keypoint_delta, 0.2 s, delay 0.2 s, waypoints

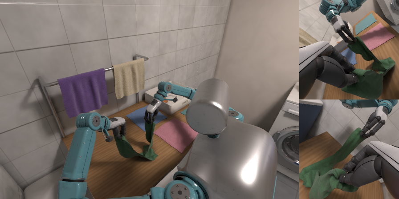R 0 559 676, -12 98 -13, -70 -18 -69, 1, tips 15 35 125, 21 50 126, 3 51 127. L -141 519 531, 9 98 15, -52 17 -84, 0, tips 15 -35 125, 22 -50 125, 4 -48 125. Base. Camera 762, -1 51 86, 100 1 0

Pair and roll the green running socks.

R500501500496499497503501503t501514496i499491496m501494497 L500500500500500500500500500t501487496i499507497m501503499 B500500500
